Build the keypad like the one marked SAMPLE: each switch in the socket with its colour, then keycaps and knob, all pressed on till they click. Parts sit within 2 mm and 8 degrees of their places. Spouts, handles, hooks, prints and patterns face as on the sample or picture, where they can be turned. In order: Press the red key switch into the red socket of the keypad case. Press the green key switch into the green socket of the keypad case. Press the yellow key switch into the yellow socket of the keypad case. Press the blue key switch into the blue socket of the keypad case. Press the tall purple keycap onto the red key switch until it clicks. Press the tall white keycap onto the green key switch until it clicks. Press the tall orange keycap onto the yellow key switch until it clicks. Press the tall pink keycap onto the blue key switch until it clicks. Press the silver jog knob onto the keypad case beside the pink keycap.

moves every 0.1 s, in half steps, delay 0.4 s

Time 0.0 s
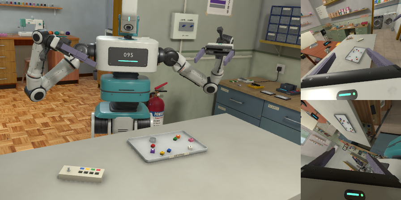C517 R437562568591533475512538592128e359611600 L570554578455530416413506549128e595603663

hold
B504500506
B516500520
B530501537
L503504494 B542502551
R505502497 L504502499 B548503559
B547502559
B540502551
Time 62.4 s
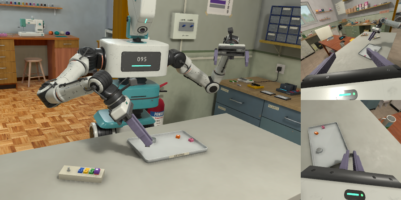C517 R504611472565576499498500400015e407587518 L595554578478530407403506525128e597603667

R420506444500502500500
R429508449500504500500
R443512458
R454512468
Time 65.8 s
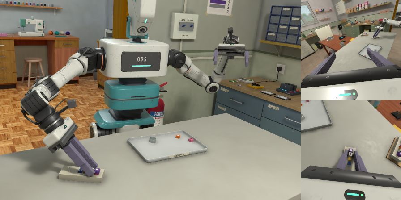C517 R464623444564577497495500400026e402583518 L595554578478530407403506525128e597603667

R505462504
R514454516500504500500
R525458530500506500500
R541468547500506500500
R555478560500506500500
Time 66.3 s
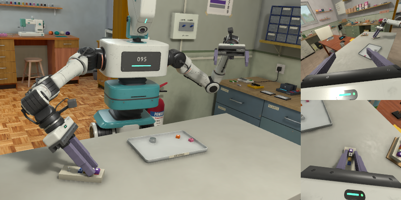C517 R464621444564577497495500400026e402582518 L595554578478530407403506525128e597603667

R564490570502508501500e473514516
R570494576502508501500e478510513
R571498579502506501500
R571500579502506501500
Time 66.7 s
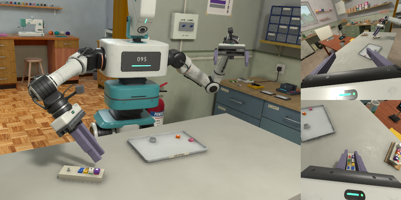C517 R471612452563577494491500400026e396583521 L595554578478530407403506525128e597603667

R569500578501506498500
R569500578500506500500
R569500578502506501500
R572500577502508501500
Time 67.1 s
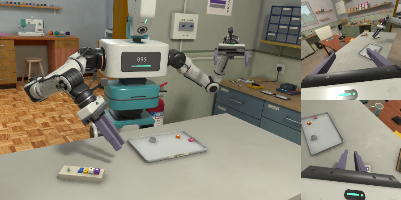C517 R486611468562578490484500401026e393586523 L595554578478530407403506525128e597603667

R571500579502508501500
R569500578500506500500
R570500576500506500500
R569500578502508501500
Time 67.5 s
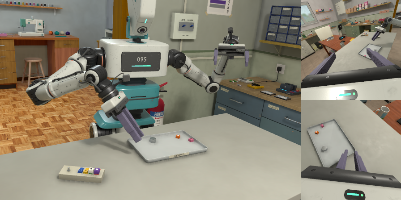C517 R501611485561578487479500402026e398589521 L595554578478530407403506525128e597603667

R569502578502508501500
R568504576500508500500
R563508572500506500500
R558510563502506501500
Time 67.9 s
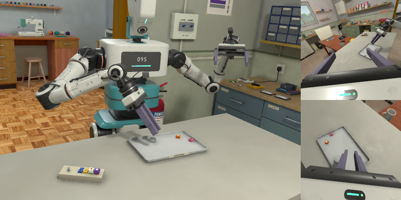C517 R515611500560578484474500403026e407591519 L595554578478530407403506525128e597603667

R547514551502506501500
R534518540499506502500
R522520527499504502500
R515520516500502500500
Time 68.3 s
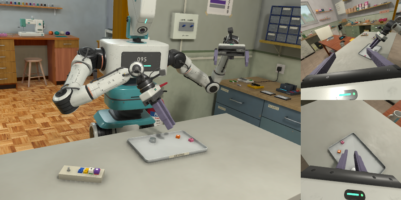C517 R530612517558579480468500405026e424593517 L595554578478530407403506525128e597603667

R508518507
R501512503
R500506500
R500504500
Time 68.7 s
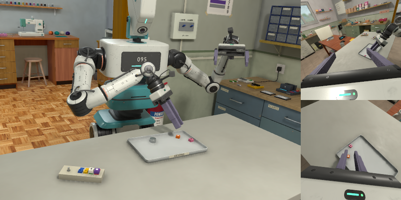C517 R538616527556580478464499407026e437595519 L595554578478530407403506525128e597603667

hold
hold
R497516501e493504502
R497532501e488510504
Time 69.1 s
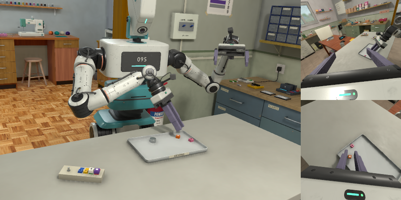C517 R539618527557579478464499407026e436596519 L595554578478530407403506525128e597603667

R500534500
R500526500
R500518500
R500510500
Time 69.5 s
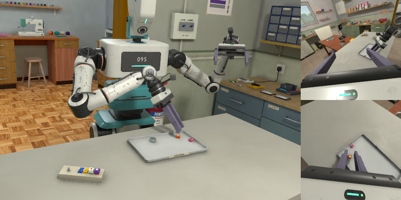C517 R539621527556580478464499407026e435597520 L595554578478530407403506525128e597603667

R500504500
hold
R500500500502500501474
hold
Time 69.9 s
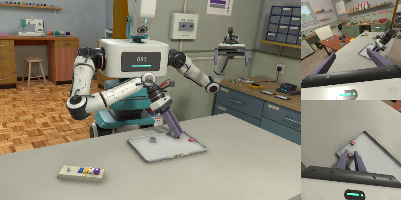C517 R539626527557579478464500407026e434599521 L595554578478530407403506525128e597603667

hold
hold
hold
hold
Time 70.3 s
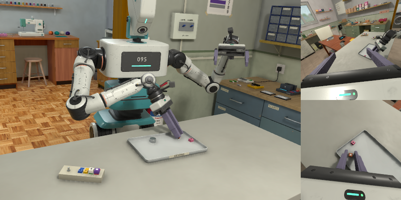C517 R539626527556580478464500407026e434600521 L595554578478530407403506525128e597603667

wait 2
R500476500
R497452497
R486442486500498500500
R472448471500496500500
R456460452500492500500
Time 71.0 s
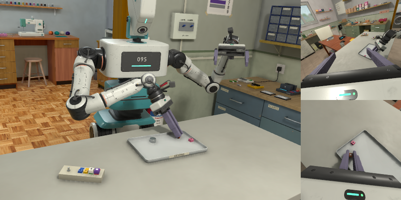C517 R539626527556580478464500407015e434600521 L595554578478530407403506525128e597603667

R441472438500492500500
R432484429500492500500
R427494425500492500500
R426498422500494500500
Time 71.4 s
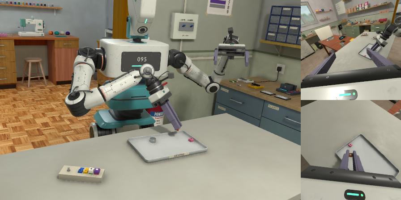C517 R536615524557580479465500406015e432594518 L595554578478530407403506525128e597603667

R426500422500494500500
R426500422500494500500
R426500422499492502500
R426500422497492501500
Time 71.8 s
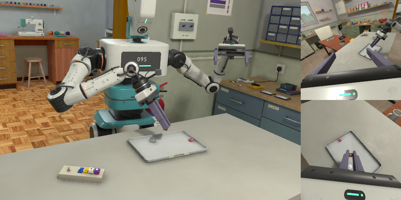C517 R519611507559579484472500404015e410590518 L595554578478530407403506525128e597603667

R426502422498494499500
R426500422500494500500
R428500423499492502500
R428500423499492502500
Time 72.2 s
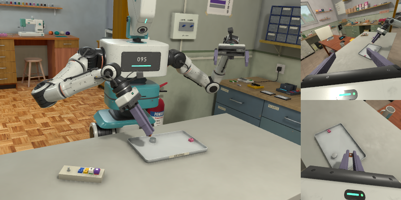C517 R505611492559580486477501403015e400588521 L595554578478530407403506525128e597603667

R426500422499494502500
R426502422498494499500
R428504423498492499500
R432506429499492502500e516478486
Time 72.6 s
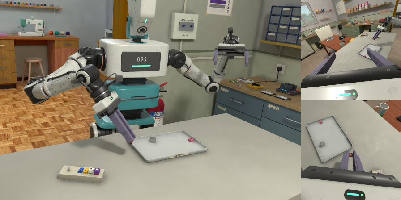C517 R487611473560580490484500401015e392585523 L595554578478530407403506525128e597603667

R440508436499492502500
R451512446497494501500
R462514459497496501500
R473516473499496502500
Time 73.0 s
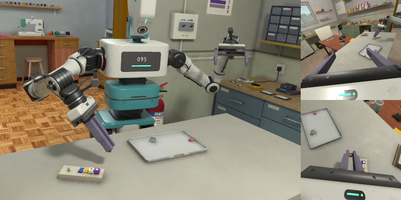C517 R473611458561579493489501401015e393583522 L595554578478530407403506525128e597603667

R485516484
R495514492
R497510497
hold
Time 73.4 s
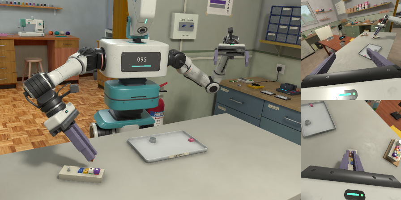C517 R462613447561579496494500400015e398579518 L595554578478530407403506525128e597603667

hold
hold
R500510500
R500518500
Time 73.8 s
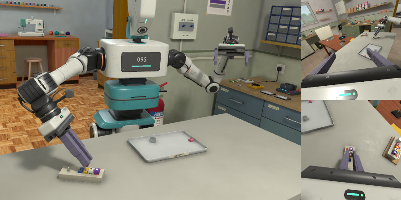C517 R459616444561579497495500400015e401579517 L595554578478530407403506525128e597603667

R500518500
R502514501
R499514502
R499518502501500503500
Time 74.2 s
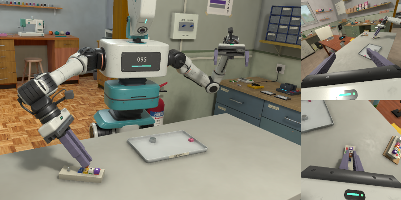C517 R459618444561580497495500400015e400579518 L595554578478530407403506525128e597603667

R496532501504500506500
R492546504505500508500
R492550504
R492546504505500508500
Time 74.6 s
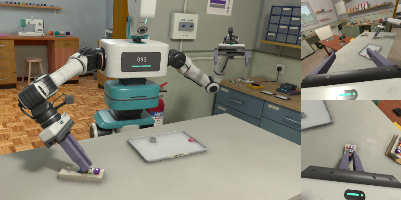C517 R459621444561579497495500400015e400581518 L595554578478530407403506525128e597603667

hold
hold
R495528502502500505511
R497518501501500503500
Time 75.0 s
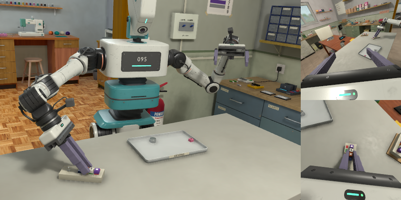C517 R459623444560580498495501400015e401581518 L595554579478530407403506525128e597603667

R498508499502500501500
R501502498500500500500
R501500498500500500500
hold
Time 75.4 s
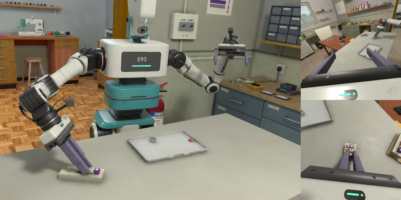C517 R459623444560580497495500400015e401581518 L595554578478530407403506525128e597603667

hold
hold
hold
R500484500
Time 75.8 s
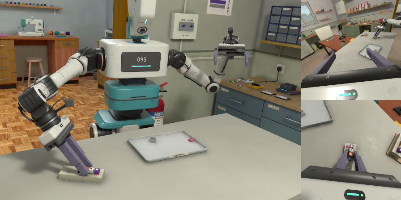C517 R459623444560580497495501400026e401582518 L595554578478530407403506525128e597603667

R500472500
R500472500
R502482501
R502492501
hold
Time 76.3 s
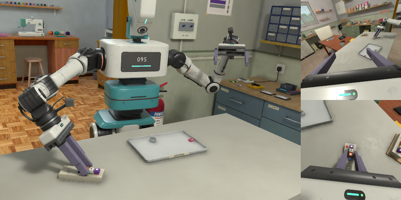C517 R459622444560580498495501400026e401581518 L595554578478530407403506525128e597603667

hold
R500500500500500500474
hold
hold
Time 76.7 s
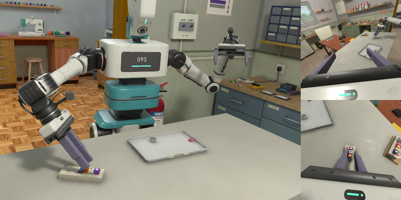C517 R459618444560580497495501400026e401579517 L595554578478530407403506525128e597603667

hold
hold
hold
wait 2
R500506500
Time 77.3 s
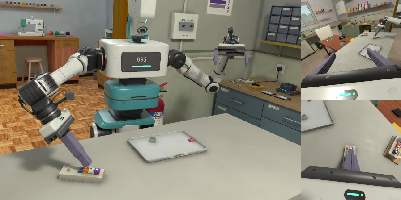C517 R459618444560580497495501400000e401579517 L595554578478530407403506525128e597603667

R499514502
R497526501501500503500
R495534502502500505500
R492550504505500508500
R490564503507500511500
R492564504
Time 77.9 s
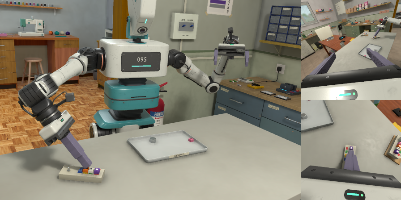C517 R459619444560580497495500400000e401580518 L595554578478530407403506525128e597603667

R492560504507500509500
R497542503506500506500
R499522502503500503500e493500502
R502504501502500501500
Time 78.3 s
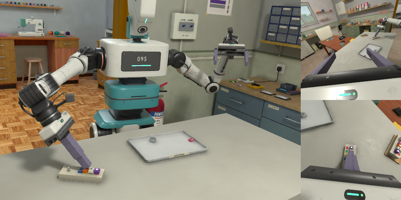C517 R459620444560580497495500400000e402580517 L595554579478530407403506525128e597603667

R503490499500500500500
R503488499
hold
hold
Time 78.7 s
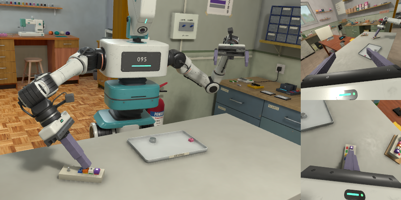C517 R459620444560580498495501400000e400580518 L595554578478530407403506525128e597603667

hold
R502482501500500500526
R505462504501498498500
R516454514501494498500
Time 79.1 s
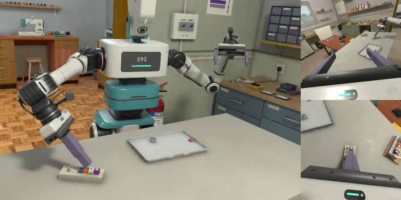C517 R459618444560580497495500400000e401579518 L595554578478530407403506525128e597603667

R532458529501490498500
R552468544501486498500
R566480558501484498500
R578490567501484498500
